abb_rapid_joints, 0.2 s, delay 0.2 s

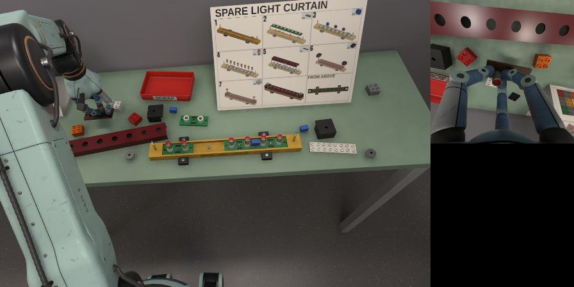R joints -19 33 83 -4 56 -52, 521 184 75, 0 -1 -100, 29 96 -1, 10, tips 0 -25 146, 6 3 147, -6 3 147. Torso joints 253. Base. Camera -29 -196 722, 53 5 -85, -3 -100 -7
MoveAbsJ [-19.3,33.1,83.0,-3.9,55.8,-51.7], vmax, fine, tool0;
g_MoveTo 9.6;
Set_thumb [0.0,-24.9,146.3];
Set_index [5.8,2.9,146.8];
Set_middle [-6.3,3.0,147.0];
Set_torso [252.6];
Set_base [0.0,0.0,0.0];

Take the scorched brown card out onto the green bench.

MoveAbsJ [-19.1,34.5,84.4,-3.9,52.6,-51.8], vmax, fine, tool0;
g_MoveTo 0.0;
Set_thumb [0.0,-18.7,144.1];
Set_index [-3.5,-1.7,141.4];
Set_middle [3.0,-1.5,141.6];
Set_base [0.0,0.1,0.0];
